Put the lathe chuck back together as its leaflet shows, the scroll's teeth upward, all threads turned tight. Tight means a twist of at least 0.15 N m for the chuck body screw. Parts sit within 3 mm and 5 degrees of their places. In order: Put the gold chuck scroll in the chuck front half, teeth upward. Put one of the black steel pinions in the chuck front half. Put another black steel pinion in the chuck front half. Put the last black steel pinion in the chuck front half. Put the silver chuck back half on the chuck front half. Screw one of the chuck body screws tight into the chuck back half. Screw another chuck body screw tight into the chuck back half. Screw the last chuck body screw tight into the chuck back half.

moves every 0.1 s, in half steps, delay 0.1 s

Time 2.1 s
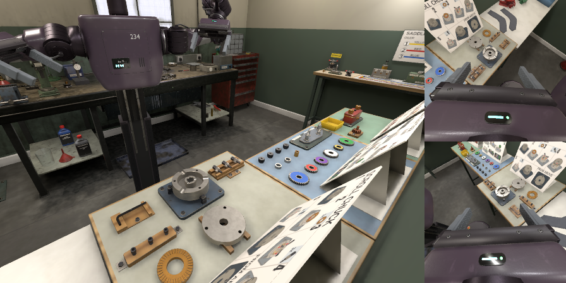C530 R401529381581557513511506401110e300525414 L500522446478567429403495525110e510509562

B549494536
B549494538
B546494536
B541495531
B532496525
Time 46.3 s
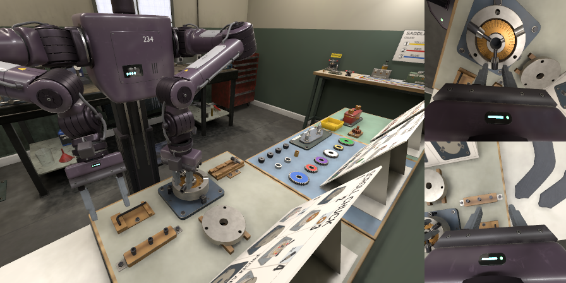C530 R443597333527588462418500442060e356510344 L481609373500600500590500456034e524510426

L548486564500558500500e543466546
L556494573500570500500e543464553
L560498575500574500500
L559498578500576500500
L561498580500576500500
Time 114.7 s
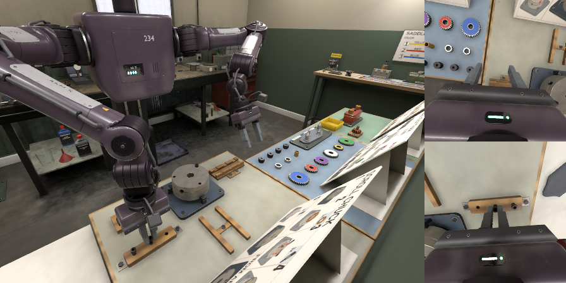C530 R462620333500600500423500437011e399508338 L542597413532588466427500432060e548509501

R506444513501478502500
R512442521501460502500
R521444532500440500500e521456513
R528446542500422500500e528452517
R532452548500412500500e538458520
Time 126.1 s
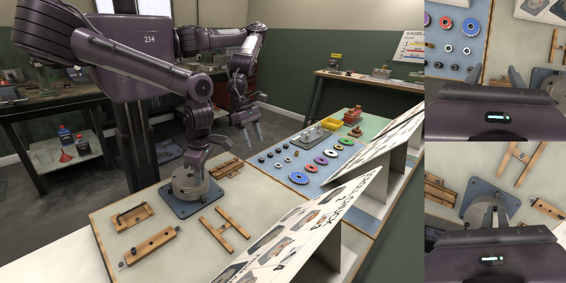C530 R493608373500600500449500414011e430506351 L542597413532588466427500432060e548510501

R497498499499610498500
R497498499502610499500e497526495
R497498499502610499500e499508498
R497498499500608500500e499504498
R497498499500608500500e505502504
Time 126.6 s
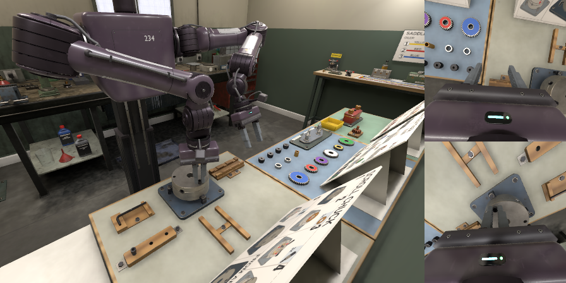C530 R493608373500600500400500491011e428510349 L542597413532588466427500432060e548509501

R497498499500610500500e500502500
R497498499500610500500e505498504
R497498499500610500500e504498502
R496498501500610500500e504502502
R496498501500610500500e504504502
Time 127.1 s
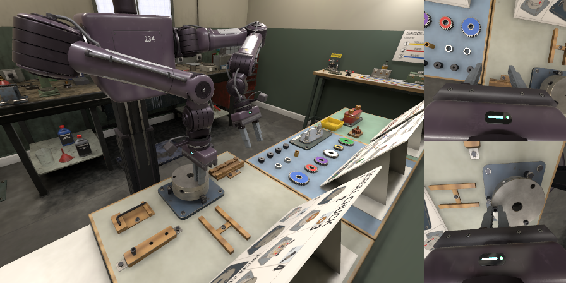C530 R493608373500600500451500587011e428510349 L542597413532588466427500432060e548510501

R496498501500608500500e500502500
R496498501500584500500
R496498501500540500500
hold
hold
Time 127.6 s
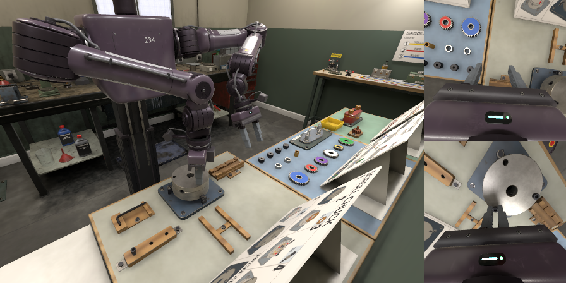C530 R493608373500600500509500600011e428512349 L542597413532588466427500432060e548510501

R496498501500500500510
R496498501500500500508
hold
hold
R498498501500492500500
R498498501500454500500e510482508
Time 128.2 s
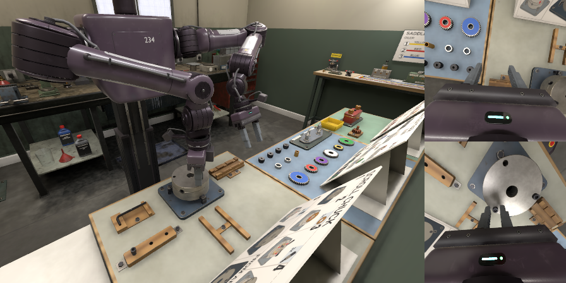C530 R492608373500600500506500600019e428512349 L542597413532588466427500432060e548510501

R498498501500412500500
R498500501499394498500
R497500502500392500500
R496498501500390500500e512468514
R497498499500390500500
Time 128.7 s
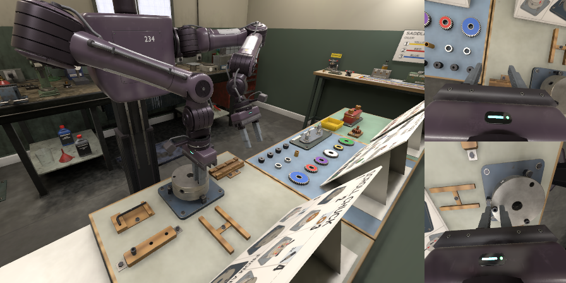C530 R493608373500600500430500571019e430506351 L542597413532588466427500432060e548510501

R497498499499392498500
R497498499500392500500e511470517
R497498499500390500500
R498498501500390500500
R496498501500392500500
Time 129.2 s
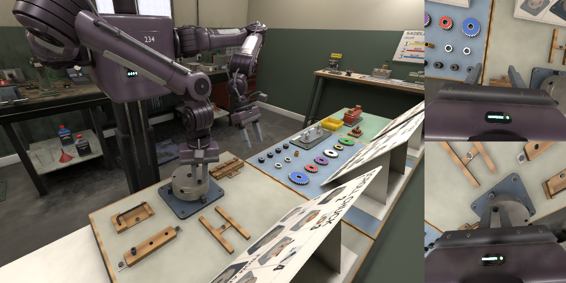C530 R493608373500600500403500474019e432497355 L542597413532588466427500432060e548510501

R496498501499392498500e509482513
R497498499499390498500e504492507
R497500502500390500500e505500504
R496500501500392500500e504504502
R497498499500390500500e502506499
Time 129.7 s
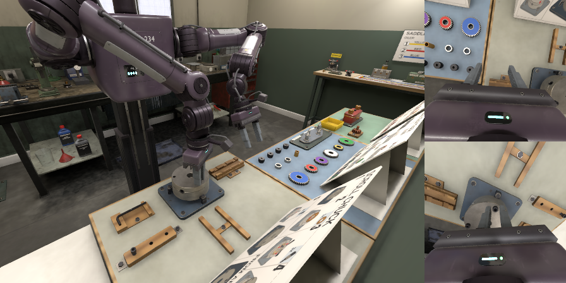C530 R493608373500600500484500401019e434492358 L542597413532588466427500432060e548510501

R497498499500390500500e501506497
R497498499500392500500e504500502
R497498499500390500500e505500504
R497498502500398500481e504504502
R497500502500438500500
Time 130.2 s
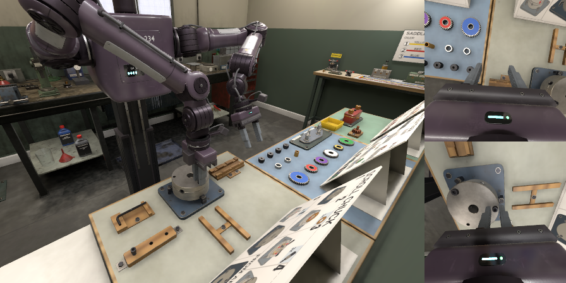C530 R493608373500600500570500429019e434492358 L542597413532588466427500432060e548509501

R497500499500478500500
R497498499
hold
hold
R496498501499508498500
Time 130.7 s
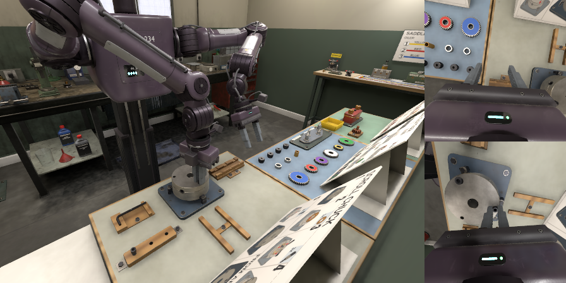C530 R493608373500600500582500443011e434492358 L542597413532588466427500432060e548510501

R496498501499548498500
R497498502500588500500
R498498501502606499500
R498498501502608499500
R498498501502608499500
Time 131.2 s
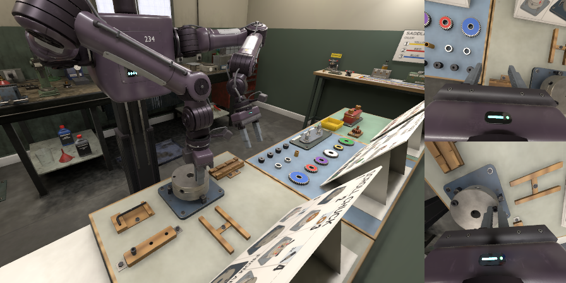C530 R493608373500600500519500402011e431499354 L542597413532588466427500432060e548510501

R497498499500610500500
R497498499500610500500
R497498499502610499500e494526492
R497498499502610499500
R497498499500610500500
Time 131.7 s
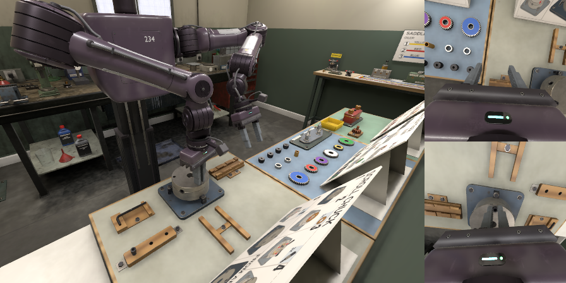C530 R493608373500600500424500434011e429507350 L542597413532588466427500432060e548510501

R497498499500608500500e497528495
R497498499500608500500e503510501
R497498499500610500500e504504502
R497498499500610500500e505498504
R496498501500608500500e505496504
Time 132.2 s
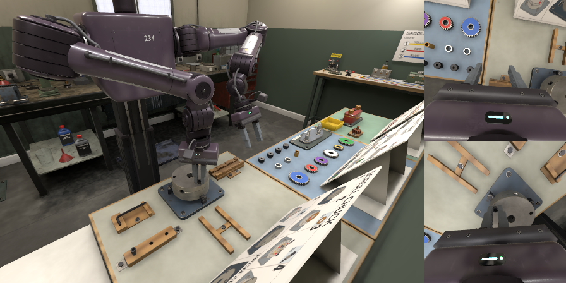C530 R493608373500600500405500533011e428511349 L542597413532588466427500432060e548510501

R496498501500608500500e500502500
R496498501500610500500e505500504
R496498501500610500500e504502502
R496498501500610500500e504498502
R496498501500602500500
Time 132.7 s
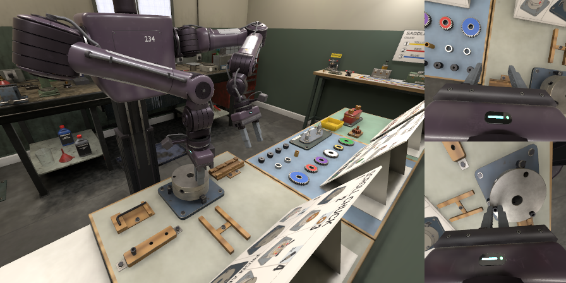C530 R493608373500600500471500596011e428511349 L542597413532588466427500432060e548510501

R496498501500562500500e504506502
R496498501500522500500
hold
hold
R496498501500500500510
R496498501500500500508
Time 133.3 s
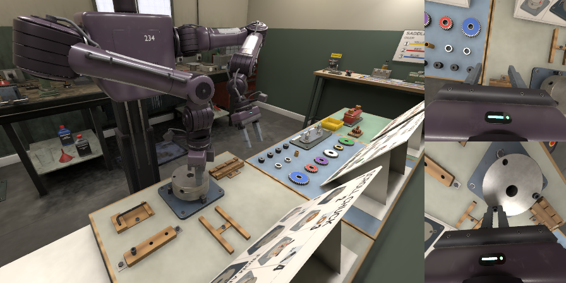C530 R493608373500600500509500600011e428511349 L542597413532588466427500432060e548509501

hold
hold
hold
hold
R498498501500492500500
R498498501500452500500
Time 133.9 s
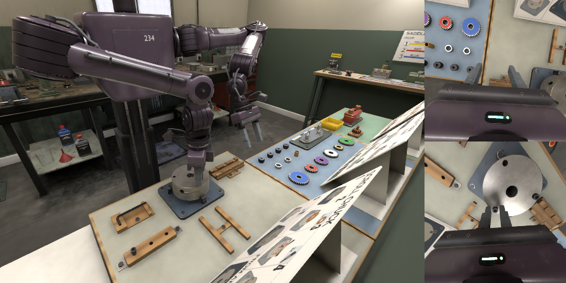C530 R492608373500600500507500600019e428511349 L542597413532588466427500432060e548509501

R498500501500412500500
R498500501500394500500e508474509
R497498499500390500500
R496496501500390500500e508466512
R496498501500392500500
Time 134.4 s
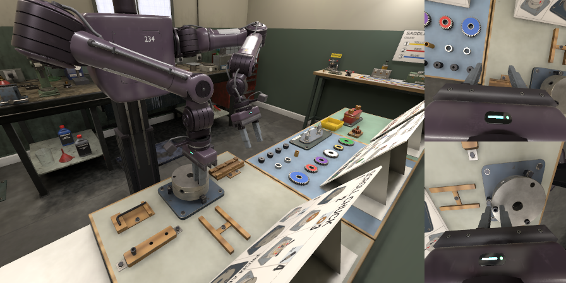C530 R493608373500600500422500563019e430503352 L542597413532588466427500432060e548510501

R497500499500392500500
R498500501500390500500e511468517
R496498501499390498500
R497498502499392498500e513464523
R497498499500392500500
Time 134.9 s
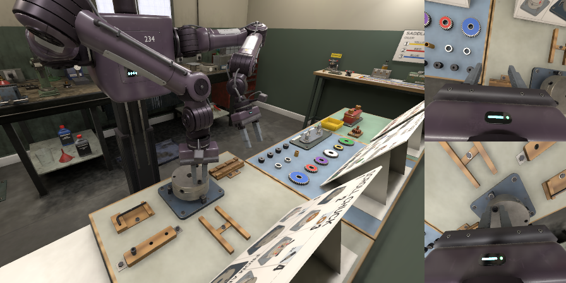C530 R492608373500600500403500474019e432496355 L542597413532588466427500432060e548510501

R497498499500390500500e508488512
R498498501500390500500e502506499
R496498501500392500500e499508496
R496498501500392500500e502504499
R497500502500390500500e504502502
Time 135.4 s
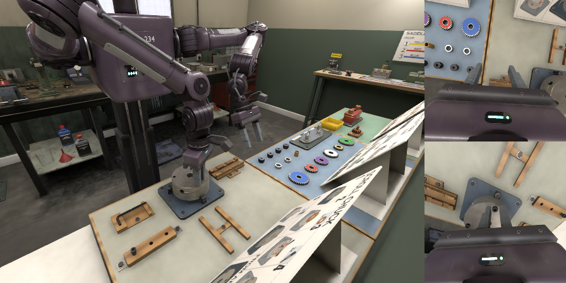C530 R492608373500600500484500401019e433493357 L542597412532588466427500432060e548510501

R498500501500390500500e504502502
R497498499500390500500e505502504
R497498499500390500500e502498503
R496498501500398500481e501506497
R496498501499438498500
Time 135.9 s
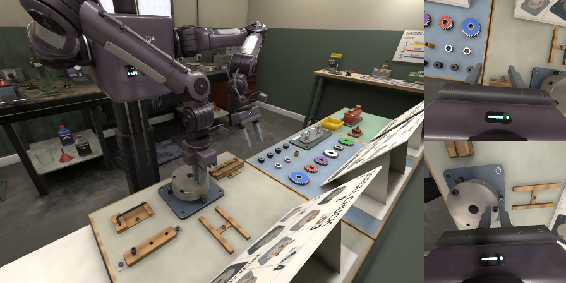C530 R493608373500600500576500435019e434493358 L542597413532588466427500432060e548510501

R497500499500480500500
R498500501500496500500
hold
hold
R497498502500508500500
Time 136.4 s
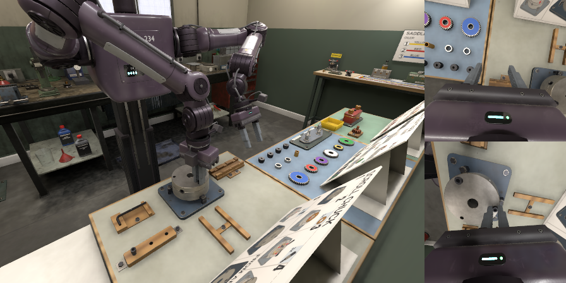C530 R493608373500600500582500443011e434492358 L542597413532588466427500432060e548509501

R497498502500548500500
R497498502502588499500
R498498501502606499500
R498498501500610500500
R498498501500610500500
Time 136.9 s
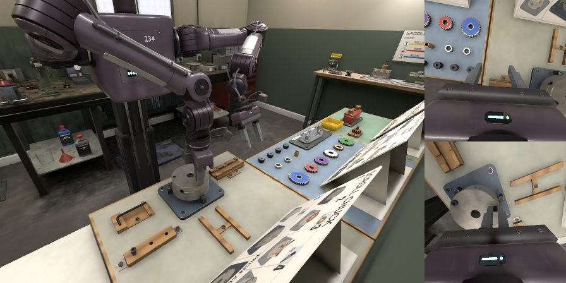C530 R493608373500600500519500402011e431500353 L542597413532588466427500432060e548510501

R498498501499610498500
R498498501499608498500
R498498501502608499500
R497498499502610499500
R497498499499610498500e497526495
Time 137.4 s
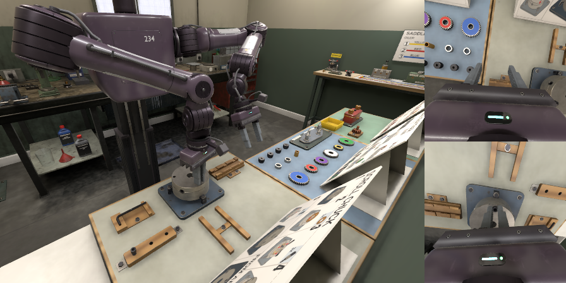C530 R493608373500600500425500434011e429509350 L542597413532588466427500432060e548510501

R497498499500610500500e504506502
R497498499502610499500
R497498499500608500500e500500500
R497498499500608500500
R497500499500610500500e505498504
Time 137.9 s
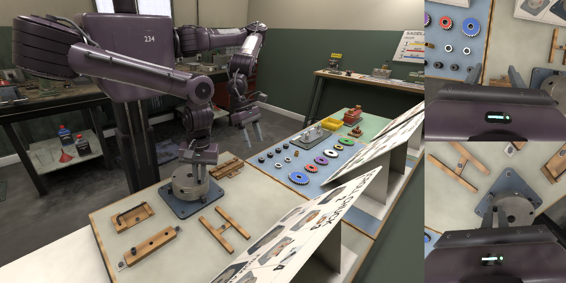C530 R493608373500600500405500532011e428512349 L542597413532588466427500432060e548510501

R497500499500610500500e504496502
R496500501500608500500e504500502
R496500501500610500500e504502502
R496498501500610500500e505500504
R496498501500602500500e505502504
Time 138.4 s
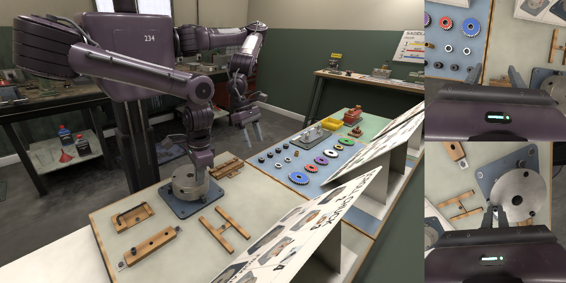C530 R493608373500600500481500598011e428511349 L542597413532588466427500432060e548509501

R496498501500564500500
hold
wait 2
R496498501500500500510
R496498501500500500508
hold
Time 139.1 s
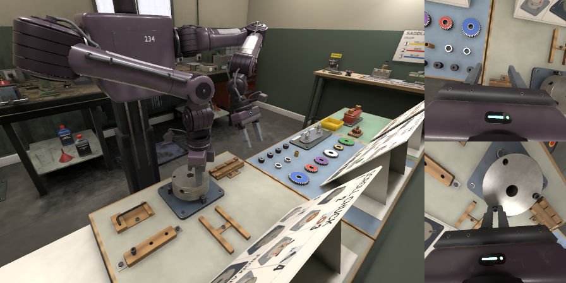C530 R493608373500600500509500600011e428511349 L542597413532588466427500432060e548510501

hold
R497498499500476500500
R498500501500430500500e511478509
R498500501500400500500
R498498501500392500500
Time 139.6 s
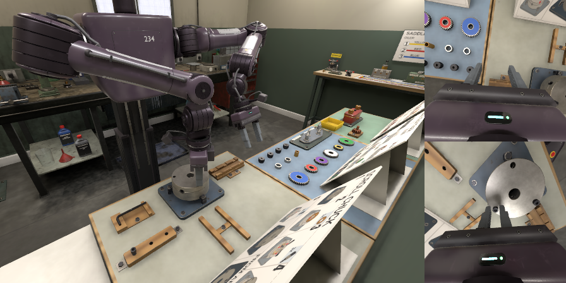C530 R493608373500600500474500597019e429507350 L542597413532588466427500432060e548510501

R496498501500390500500e511472512
R496498501499390498500
R497498499499392498500e511466517
R497498499500392500500
R498498501500390500500
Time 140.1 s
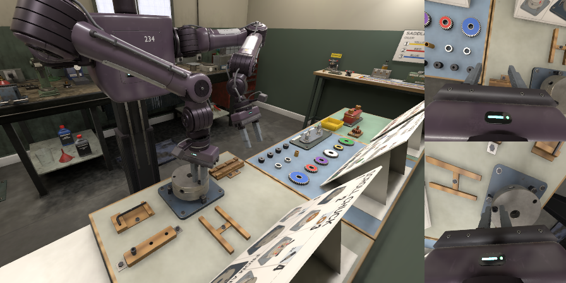C530 R493608373500600500403500526019e432498354 L542597413532588466427500432060e548510501

R498498501500390500500e514468522
R496498501500392500500
R496498501500392500500e508488512
R496500501500390500500e503504501
R497500499500390500500e502504499
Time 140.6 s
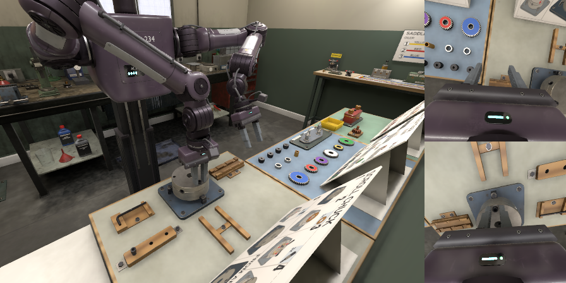C530 R493608373500600500429500429019e434493358 L542597413532588466427500432060e548510501

R497498499499390498500e504502502
R497498502500392500500e504504502
R497498502500392500500e502506499
R498498501500390500500e504502502
R497500499500390500500e505500504
